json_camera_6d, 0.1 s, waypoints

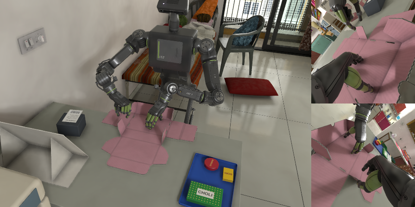R -179 63 1405, -7 92 39, 95 17 -24, 21, tips 15 22 124, 15 72 126, 6 44 75, -10 40 66, -22 39 59. L -7 108 1492, -3 85 53, 74 -34 58, 91, tips 15 5 125, 21 -101 125, 4 -101 125, -12 -102 122, -28 -100 105. Base. Camera 1703, 3 -84 -55
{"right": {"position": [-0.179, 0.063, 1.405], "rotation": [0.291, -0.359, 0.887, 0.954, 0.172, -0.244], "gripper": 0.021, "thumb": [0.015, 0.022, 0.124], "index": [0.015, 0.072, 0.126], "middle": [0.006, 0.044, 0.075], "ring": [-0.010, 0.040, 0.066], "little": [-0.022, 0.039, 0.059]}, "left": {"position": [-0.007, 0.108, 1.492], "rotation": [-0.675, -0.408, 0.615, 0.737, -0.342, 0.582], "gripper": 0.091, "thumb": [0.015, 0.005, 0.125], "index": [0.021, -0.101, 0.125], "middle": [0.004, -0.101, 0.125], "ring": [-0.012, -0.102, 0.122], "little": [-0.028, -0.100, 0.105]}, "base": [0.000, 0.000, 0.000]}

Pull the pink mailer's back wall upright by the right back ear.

{"right": {"position": [-0.192, 0.079, 1.388], "rotation": [0.273, -0.541, 0.795, 0.962, 0.163, -0.220], "gripper": 0.025, "thumb": [0.015, 0.019, 0.125], "index": [0.015, 0.075, 0.126], "middle": [0.006, 0.044, 0.075], "ring": [-0.010, 0.040, 0.065], "little": [-0.022, 0.039, 0.060]}, "left": {"position": [-0.002, 0.116, 1.499], "rotation": [-0.673, -0.414, 0.613, 0.740, -0.373, 0.560], "gripper": 0.076, "thumb": [0.015, 0.003, 0.125], "index": [0.021, -0.101, 0.125], "middle": [0.003, -0.091, 0.127], "ring": [-0.012, -0.103, 0.122], "little": [-0.028, -0.101, 0.104]}, "base": [0.000, 0.000, 0.000]}
